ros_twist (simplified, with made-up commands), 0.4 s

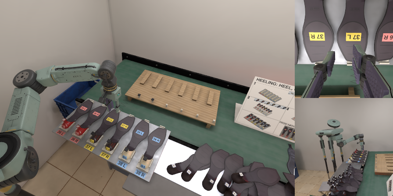R 664 47 145, -1 0 -100, -31 95 0, 32. Base. Camera 365 -450 783, 54 47 -70, 68 -73 3

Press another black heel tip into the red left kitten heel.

twist: {linear: {x: 0.222, y: 0.032, z: 0.000}, angular: {x: 0.00, y: 0.00, z: 0.02}}
gripper: {position: 0.032}
cmd_vel: {linear: {x: 0.000, y: 0.000}, angular: {z: 0.000}}
